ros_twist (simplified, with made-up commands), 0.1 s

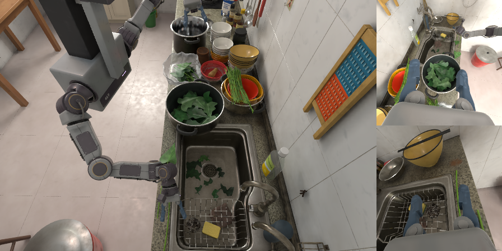R 506 -436 104, 38 -78 -50, -91 -39 -9, 72. L 382 255 510, 39 -73 -56, -92 -32 -22, 72. Base. Camera 610 -577 977, -17 54 -82, 95 30 0

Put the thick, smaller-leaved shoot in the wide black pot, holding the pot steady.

right_twist: {linear: {x: -0.051, y: -0.001, z: -0.027}, angular: {x: 0.13, y: 0.18, z: -0.22}}
right_gripper: {position: 0.072}
left_twist: {linear: {x: 0.000, y: 0.000, z: 0.000}, angular: {x: 0.00, y: 0.00, z: 0.00}}
left_gripper: {position: 0.072}
cmd_vel: {linear: {x: 0.000, y: 0.000}, angular: {z: 0.00}}
